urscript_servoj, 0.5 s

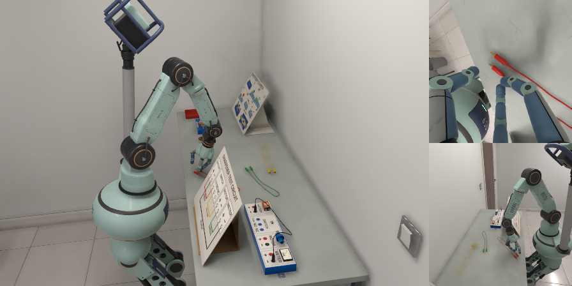R joints -24 21 130 22 37 53, 242 196 45, -31 17 -94, 61 -72 -33, 29, tips 0 -51 146, 8 4 147, -7 4 146. Torso joints 279. Base. Camera 150 -1453 1054, 9 88 -47, 99 -13 -4
servoj([-0.4252, 0.3719, 2.2629, 0.3890, 0.6390, 0.9287])
rq_move(203)
set_thumb([0.000, -0.051, 0.146])
set_index([0.008, 0.004, 0.147])
set_middle([-0.007, 0.004, 0.146])
set_torso([0.279])
set_base([0.000, 0.000, 0.0000])

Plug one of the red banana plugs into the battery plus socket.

servoj([-0.2724, 0.4223, 2.1894, 0.5787, 0.8736, 0.6201])
rq_move(205)
set_index([0.007, 0.004, 0.147])
set_base([0.000, 0.000, 0.0001])
